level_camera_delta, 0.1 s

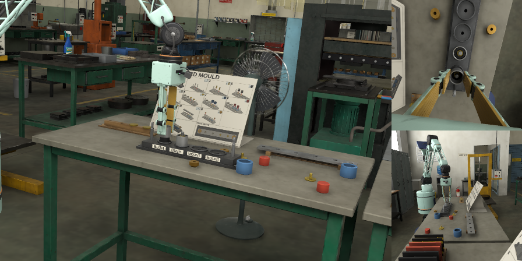R -82 391 1675, 0 100 0, -43 0 -90, 43. Base. Camera 481, 2 23 97, 100 -8 0

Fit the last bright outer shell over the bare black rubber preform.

R500505500500500500491
